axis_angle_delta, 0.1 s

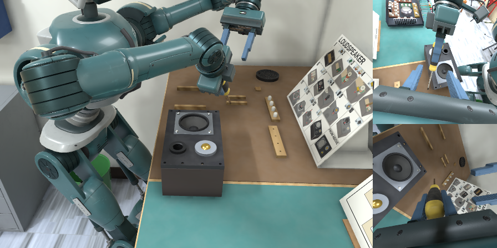R 413 2 259, 3 68 -73, 5 73 68, 29. L 416 76 318, -4 -70 -72, -100 6 0, 55. Base. Camera 610 -732 656, -31 76 -57, 93 38 0

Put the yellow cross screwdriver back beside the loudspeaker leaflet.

right position: 0.0 0.0 0.0; gripper: 0.0
left position: 0.0 -0.7 -0.7; rotation: -1.00 0.07 0.00 0.5
base: 0.0 0.0 0.0
